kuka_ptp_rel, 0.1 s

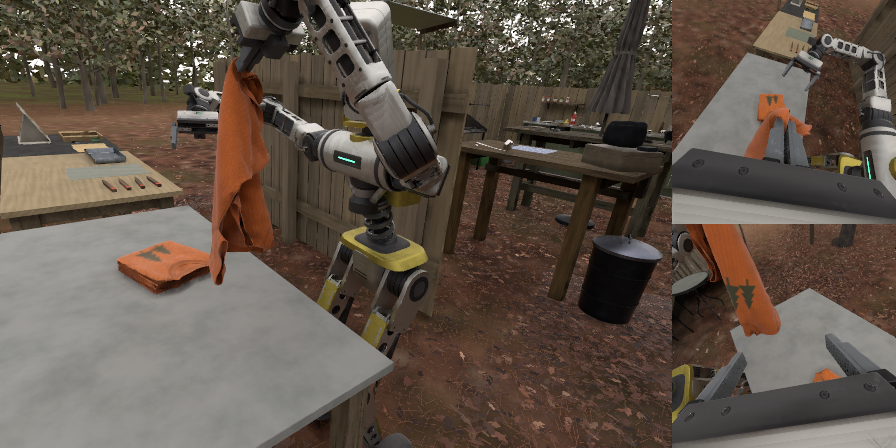R joints -7 105 18 104 157 -60 -62, 421 -267 1176, 31 81 -50, 93 -36 0, 110. L joints 110 32 -49 77 121 -91 -15, 423 64 1374, 11 -81 -58, -99 -13 0, 4. Torso joints 409. Base. Camera 733 772 1347, -57 -74 -35, -80 60 6

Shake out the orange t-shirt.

L: GRIP(5.5)
